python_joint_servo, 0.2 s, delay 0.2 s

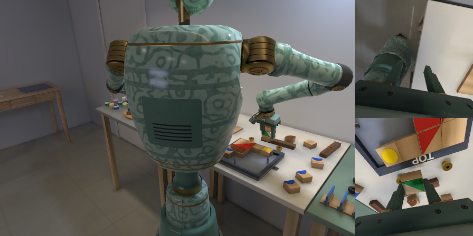R joints 57 67 -95 120 62 -82 129, 347 -340 89, 23 -17 -96, 60 80 0, 43. L joints 57 37 -98 123 79 -99 -5, 273 125 86, 1 1 -100, 81 -58 1, 49. Torso joints 451. Base. Camera -774 -186 628, 89 25 -38, 25 -97 -4
right.servo_j([0.993, 1.165, -1.667, 2.099, 1.076, -1.431, 2.250])
right.gripper.move(0.043)
left.servo_j([0.988, 0.649, -1.706, 2.140, 1.382, -1.731, -0.083])
left.gripper.move(0.049)
torso.move(0.451)
base.move(0.000, 0.000, 0.000)

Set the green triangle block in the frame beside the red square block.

right.servo_j([0.874, 1.149, -1.776, 2.347, 0.888, -1.602, 2.507])
right.gripper.move(0.033)
left.servo_j([0.987, 0.648, -1.706, 2.137, 1.380, -1.730, -0.085])
